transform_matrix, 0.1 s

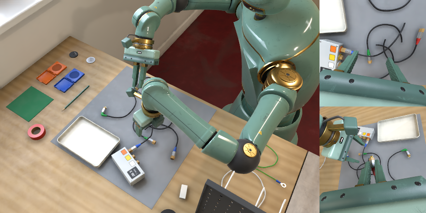R 636 185 162, 18 63 -75, 91 -40 -13, 12. L 606 299 69, 12 -11 -99, -79 -61 -3, 73. Camera 594 825 885, -3 -60 -80, -100 5 0
right matrix: 0.385 0.906 0.176 0.636 0.661 -0.404 0.633 0.185 0.644 -0.127 -0.754 0.162; gripper: 0.012
left matrix: 0.597 -0.793 0.123 0.606 -0.785 -0.608 -0.113 0.299 0.165 -0.029 -0.986 0.069; gripper: 0.073

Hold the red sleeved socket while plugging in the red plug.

right matrix: 0.238 0.961 0.139 0.641 0.719 -0.271 0.640 0.175 0.653 -0.052 -0.756 0.161; gripper: 0.000
left matrix: 0.589 -0.778 0.221 0.589 -0.737 -0.629 -0.249 0.246 0.333 -0.016 -0.943 0.060
